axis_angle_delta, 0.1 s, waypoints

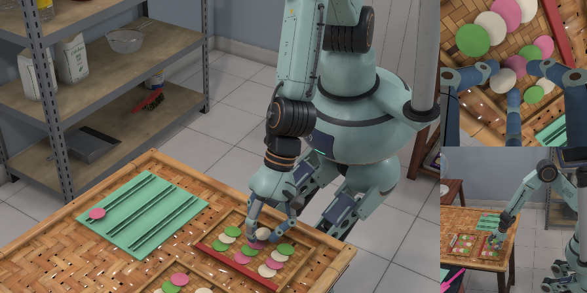R 428 292 48, 34 13 -93, 75 -64 18, 37, tips 0 -27 146, 22 13 146, -23 14 147. Base. Camera 929 944 853, -43 -69 -58, -85 53 0

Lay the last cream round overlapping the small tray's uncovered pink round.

position: 0.0 0.0 -0.6; rotation: 0.82 -0.57 -0.11 0.1; gripper: 3.4; thumb: 0.0 0.1 0.0; index: 0.1 0.0 0.0; middle: 0.1 -0.1 -0.1
base: 0.0 0.0 0.0
